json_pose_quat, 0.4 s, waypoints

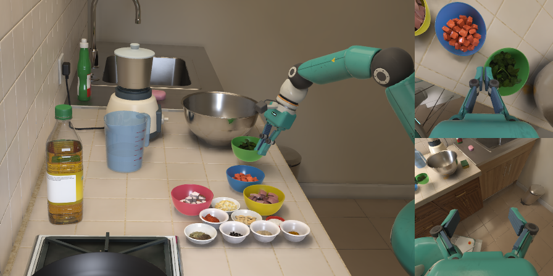R 318 -331 308, 83 19 -52, 21 -98 -3, 96. L 570 263 84, 24 29 -93, 95 -28 16, 3. Camera -176 1521 696, 55 -74 -38, -78 -62 8
{"right": {"position": [0.318, -0.331, 0.308], "rotation": [0.063, -0.869, -0.085, -0.483], "gripper": 0.096}, "left": {"position": [0.570, 0.263, 0.084], "rotation": [0.039, -0.777, -0.600, -0.188], "gripper": 0.003}}

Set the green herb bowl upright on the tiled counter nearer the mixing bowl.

{"right": {"position": [0.317, -0.331, 0.308]}, "left": {"position": [0.569, 0.261, 0.078], "rotation": [0.034, -0.778, -0.598, -0.186], "gripper": 0.000}}
